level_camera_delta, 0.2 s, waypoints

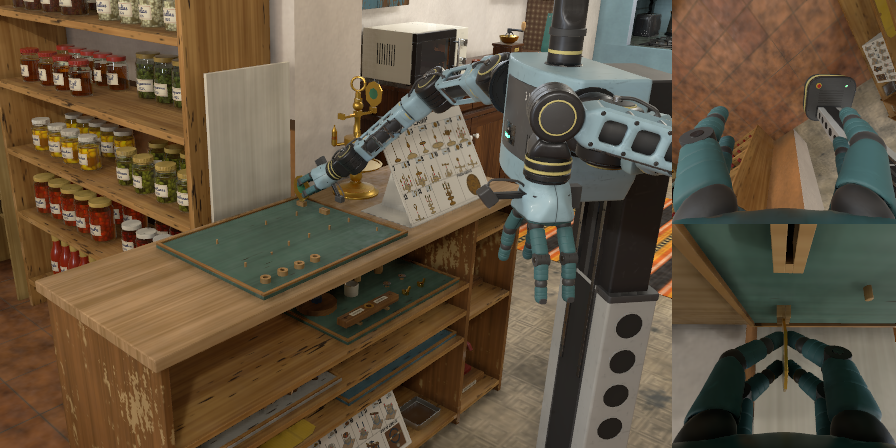R -84 684 1993, -63 57 53, -65 0 -76, 0, tips 19 -5 130, 19 7 131, -19 6 131, -19 -6 130. L 278 416 877, 0 100 0, -14 0 99, 112, tips 19 66 131, 19 -66 131, -19 -66 131, -19 66 131. Base. Camera 751, 1 37 93, 100 -1 0

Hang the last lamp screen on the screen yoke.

R501498500t500525482i500462469m500462468r500537469 L500500500 B500500500
